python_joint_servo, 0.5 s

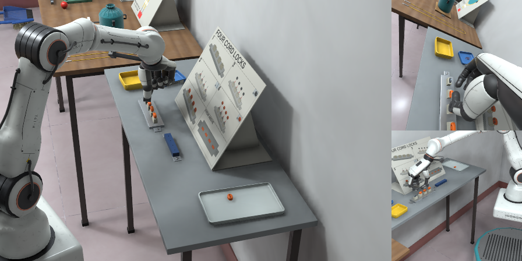R joints -19 19 96 19 42 -56, 642 297 55, -3 2 -100, 70 71 -1, 2, tips 24 50 155, 25 85 157, 9 62 105, -14 57 94, -31 55 85. Torso joints 342. Base. Camera -268 -1226 1077, 49 68 -55, 82 -58 1
arm.servo_j([-0.340, 0.334, 1.670, 0.328, 0.726, -0.974])
arm.gripper.move(0.002)
arm.move_thumb(0.024, 0.050, 0.155)
arm.move_index(0.025, 0.085, 0.157)
arm.move_middle(0.009, 0.062, 0.105)
arm.move_ring(-0.014, 0.057, 0.094)
arm.move_little(-0.031, 0.055, 0.085)
torso.move(0.342)
base.move(0.000, 0.000, 0.000)

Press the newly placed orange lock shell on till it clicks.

arm.servo_j([-0.437, 0.265, 1.765, -0.174, 0.547, -0.016])
arm.move_thumb(0.024, 0.050, 0.154)
arm.move_middle(0.008, 0.062, 0.106)
arm.move_ring(-0.014, 0.057, 0.093)
arm.move_little(-0.030, 0.055, 0.084)
